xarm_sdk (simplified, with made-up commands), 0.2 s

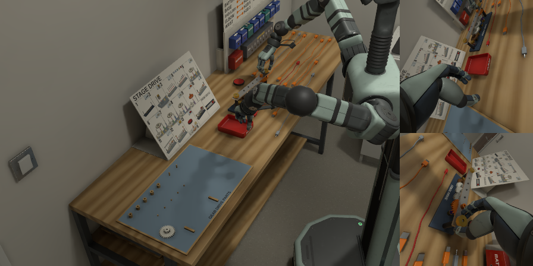R 409 -504 101, 0 0 -100, 76 64 0, 29, tips 13 18 104, 19 60 105, 5 60 105, -8 34 54. L 494 -21 138, 0 0 -100, -46 89 0, 36, tips 13 -15 104, 20 -63 105, 6 -64 105, -9 -34 56. Base. Camera 450 1386 1203, 12 -78 -62, -99 -11 -7
right.set_servo_cartesian([409.1, -504.3, 100.8, -179.9, 0.0, 130.1])
right.set_gripper_position(305)
right.move_thumb(12.7, 18.3, 104.3)
right.move_index(19.4, 59.9, 105.3)
right.move_middle(5.3, 59.8, 105.0)
right.move_ring(-8.4, 33.6, 53.9)
left.set_servo_cartesian([493.9, -21.4, 137.7, 179.9, 0.1, -152.8])
left.set_gripper_position(381)
left.move_thumb(12.9, -14.9, 104.2)
left.move_index(20.3, -63.4, 105.0)
left.move_middle(5.8, -63.8, 105.1)
left.move_ring(-8.6, -34.1, 55.5)
base.move(0.0, 0.0, 0.0)

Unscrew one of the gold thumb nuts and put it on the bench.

right.set_servo_cartesian([409.5, -504.6, 100.6, -179.6, 0.0, 104.2])
right.move_thumb(12.2, 18.1, 104.3)
right.move_index(19.4, 59.8, 105.3)
right.move_middle(4.8, 60.2, 105.2)
right.move_ring(-8.4, 33.6, 55.2)
left.set_servo_cartesian([493.9, -21.5, 137.7, 180.0, 0.1, -152.8])
left.set_gripper_position(382)
left.move_thumb(12.8, -14.9, 104.2)
left.move_index(20.3, -63.9, 105.0)
left.move_middle(5.7, -63.5, 105.0)
left.move_ring(-8.6, -34.1, 55.3)
base.move(-0.1, -0.1, 0.0)
